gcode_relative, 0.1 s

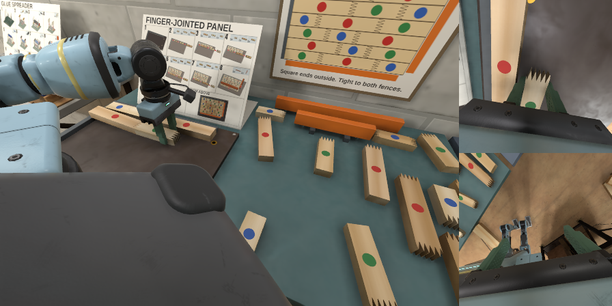R 305 -306 1158, 0 0 -100, 0 -100 0, 110. L 278 547 881, 0 0 -100, -83 -56 0, 39. Base. Head 57 44. Camera 181 69 1245, 39 61 -69, 84 -54 0

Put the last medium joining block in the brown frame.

T2 G91 G1 X0.0 Y0.0 Z0.0 A0.0 B0.0 C0.0 S58.2
